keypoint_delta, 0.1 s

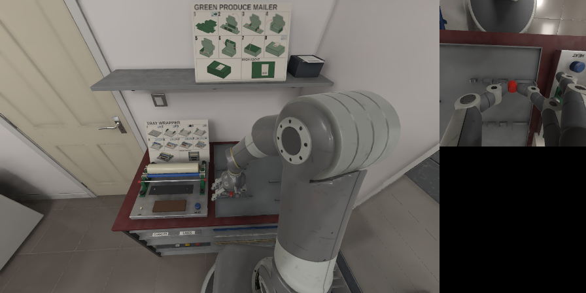R 60 706 388, -3 100 0, -100 -3 -3, 15, tips 0 -21 175, 30 95 177, 0 17 176, -30 95 177. Base. Camera 816, 0 69 72, 100 0 0

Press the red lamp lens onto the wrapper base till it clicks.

R450500495483500498512501499t500521491i500500500m500468484r500500500 B500500500
